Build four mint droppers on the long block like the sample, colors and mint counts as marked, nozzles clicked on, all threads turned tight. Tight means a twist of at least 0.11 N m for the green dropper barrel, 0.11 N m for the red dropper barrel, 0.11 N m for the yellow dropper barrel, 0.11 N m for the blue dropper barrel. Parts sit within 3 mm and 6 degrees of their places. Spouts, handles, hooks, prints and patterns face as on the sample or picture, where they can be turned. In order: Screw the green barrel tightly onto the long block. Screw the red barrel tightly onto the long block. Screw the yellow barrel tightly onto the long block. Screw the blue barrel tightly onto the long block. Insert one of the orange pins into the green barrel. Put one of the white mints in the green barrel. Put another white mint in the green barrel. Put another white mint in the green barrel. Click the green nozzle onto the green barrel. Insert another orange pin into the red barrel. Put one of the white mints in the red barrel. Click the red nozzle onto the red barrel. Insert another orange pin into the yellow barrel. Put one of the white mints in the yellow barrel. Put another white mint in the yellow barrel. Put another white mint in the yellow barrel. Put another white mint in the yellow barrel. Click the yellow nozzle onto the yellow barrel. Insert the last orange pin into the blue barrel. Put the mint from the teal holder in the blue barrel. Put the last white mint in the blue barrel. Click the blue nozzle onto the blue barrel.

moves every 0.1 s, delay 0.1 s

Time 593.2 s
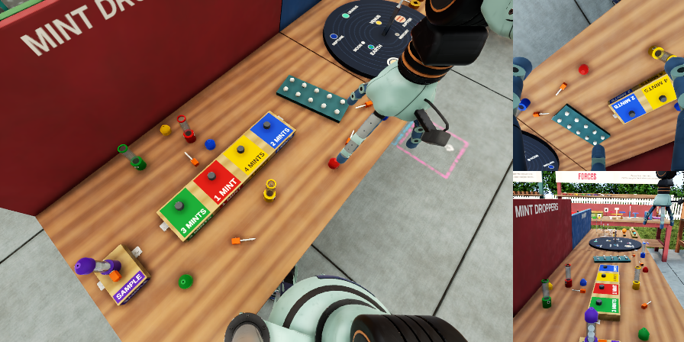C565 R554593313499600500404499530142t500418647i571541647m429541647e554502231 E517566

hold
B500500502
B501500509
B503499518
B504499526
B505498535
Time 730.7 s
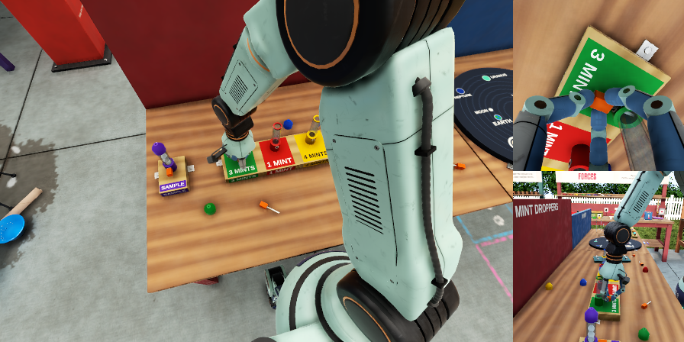C562 R486655344498600507478493597013t500486645i514508645m488507645e520523299 E486562

R499500503
R500500503
R500500502
hold
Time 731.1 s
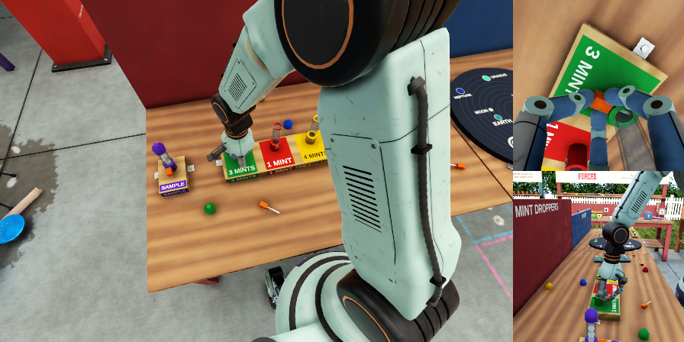C562 R486655345498600507477493597013t500486645i514508645m488507645e519523299 E486562

hold
Rt500505497i490496495m509497495
Rt500501499i498499499m502499499
R500499501t500499500i501501500m499501500
R500498501t500497500i503502500m497502500
R500490498t500494500i505504500m495504500
R502479494t500497500i502502500m498502500
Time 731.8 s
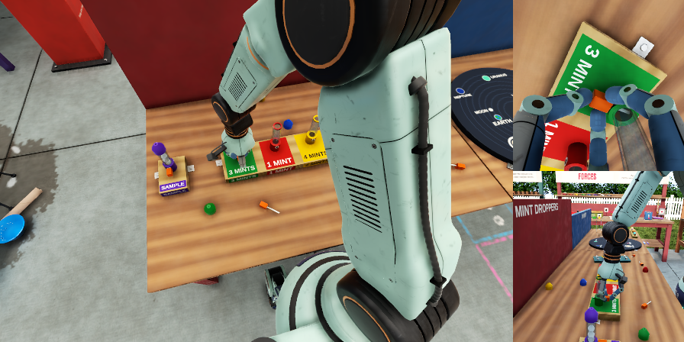C562 R486654345498600507477493597018t500483646i516508646m486508646e520523299 E486562

R509463491t500496501i502502501m496502501
R518451491499500499500m497502501
R530449497
R541455505t500498500
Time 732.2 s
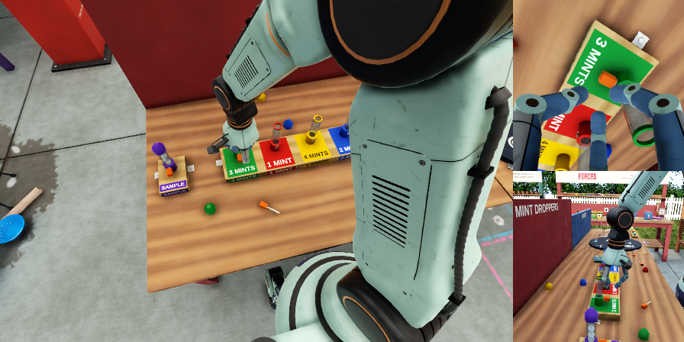C562 R490639342498600507477493597027t500478646i519511646m482511646e527515289 E486562

R549464513i501500500
R555472519498501499500
R557480522m499500500
R558486525499500499500
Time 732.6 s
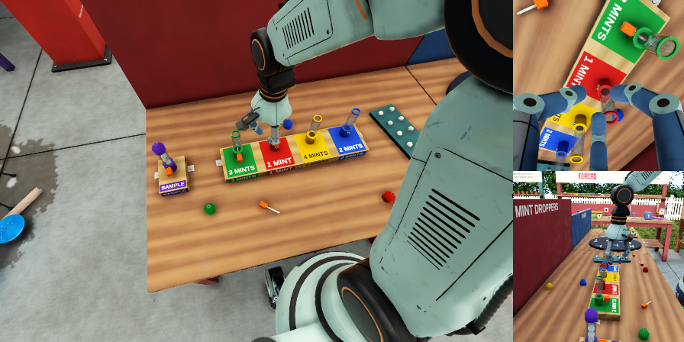C562 R510623347498600506478494597030t500477646i520511647m480511646e539508280 E486562

R559490527
R559494527499500499500
R559498528
R560502530499500499500
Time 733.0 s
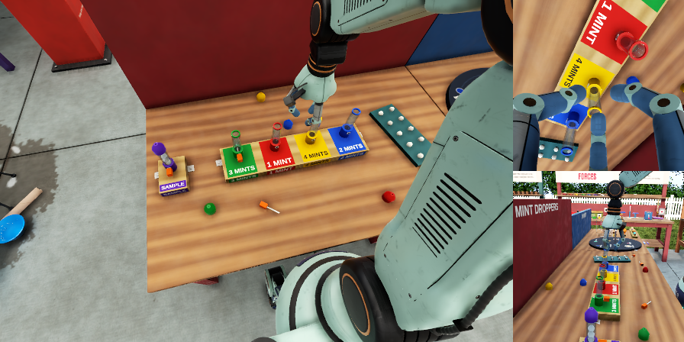C562 R535617358498600504478495597031t500476646i520511647m480511647e545509282 E486562

R558505530
R558508530
R558511530499500499500
R558513531
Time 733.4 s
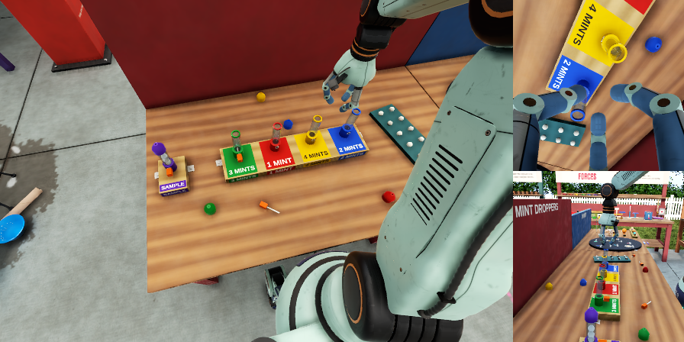C562 R561619371498600503478497597031t500476646i520511647m480511647e552514294 E486562

R557516531
R556519530500501498500
R554522530
R554527530500500499500
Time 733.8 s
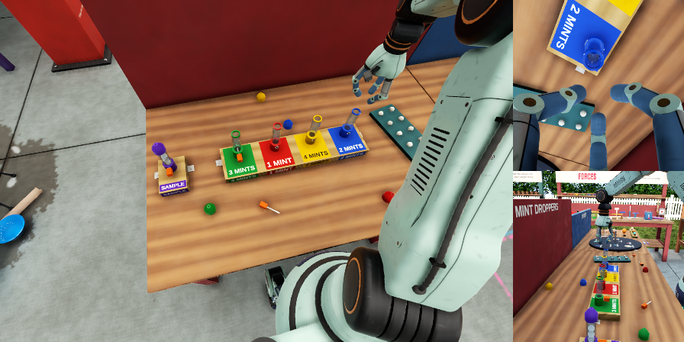C562 R585625384499600502478498598031t500476646i520511647m480511647e563525308 E486562

R551532528
R547537526500500499500
R538542522
R528543517500500499500
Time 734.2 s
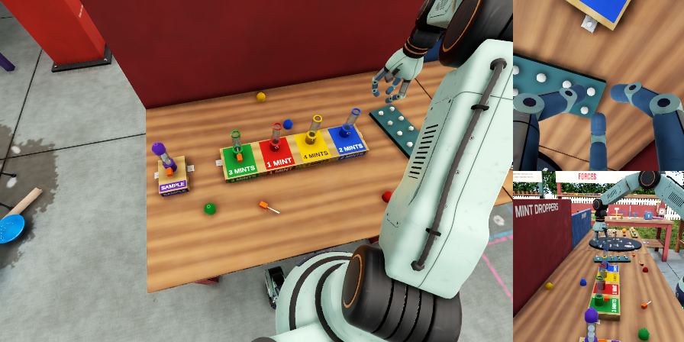C562 R607638396499600500478499598031t500476646i520511647m480511647e576543322 E486562

R517533510
R507521504
R502513501
R500510500
